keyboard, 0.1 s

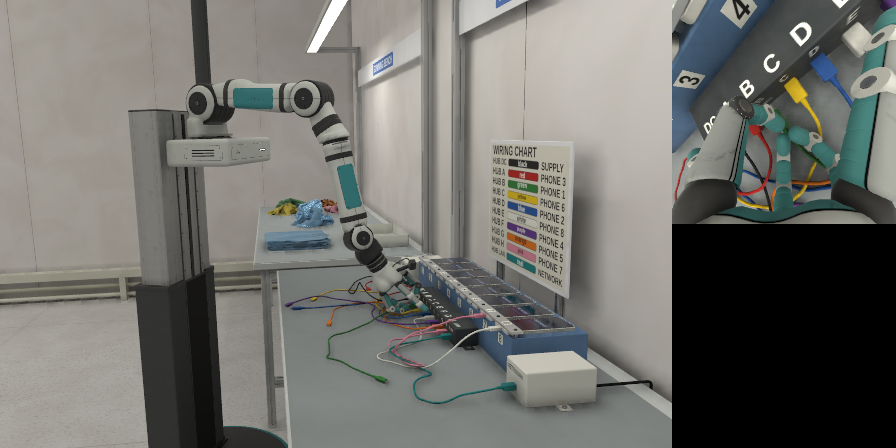R 198 498 1574, 57 82 6, -82 58 0, 10, tips 0 -12 133, 113 -37 129, 8 10 133, -9 11 133, -111 -36 130. Base. Camera 1366, 0 16 99, 100 3 0

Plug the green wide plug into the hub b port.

> d1 x10
